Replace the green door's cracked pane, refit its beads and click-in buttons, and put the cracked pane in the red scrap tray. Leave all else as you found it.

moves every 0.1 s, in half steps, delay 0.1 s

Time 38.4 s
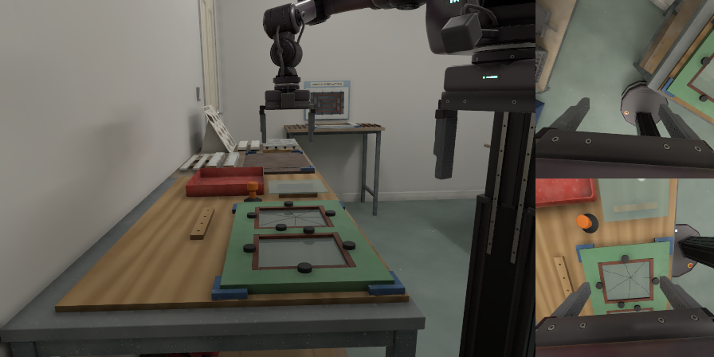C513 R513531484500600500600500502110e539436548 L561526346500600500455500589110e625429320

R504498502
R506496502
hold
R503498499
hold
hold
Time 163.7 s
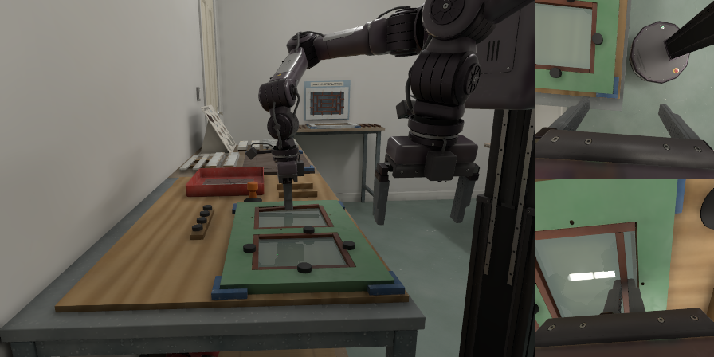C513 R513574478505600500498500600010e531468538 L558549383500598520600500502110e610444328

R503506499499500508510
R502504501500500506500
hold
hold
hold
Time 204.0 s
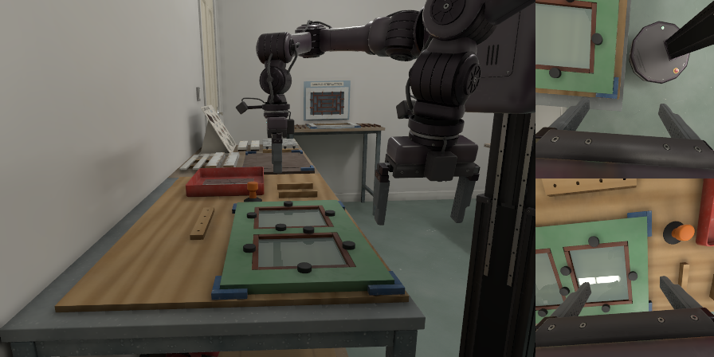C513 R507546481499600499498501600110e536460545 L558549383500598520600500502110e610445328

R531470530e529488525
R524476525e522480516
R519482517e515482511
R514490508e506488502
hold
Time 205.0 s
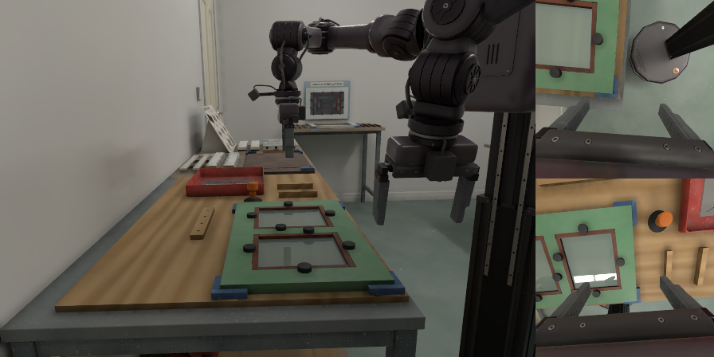C513 R513539488500600500498500600110e545458553 L558549383500598520600500502110e610445328

hold
hold
hold
hold
hold
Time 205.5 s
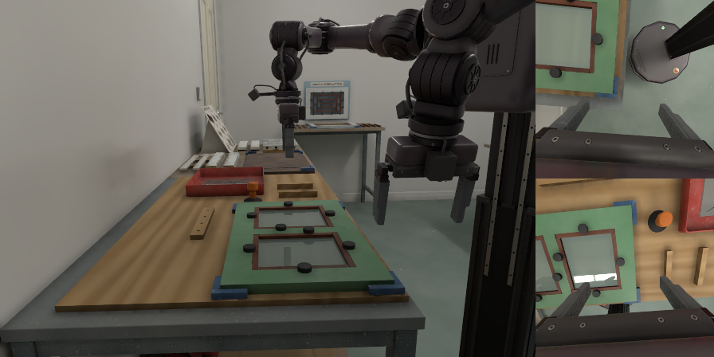C513 R513539488500600500498500600110e545458553 L558549383500598520600500502110e610445328

done
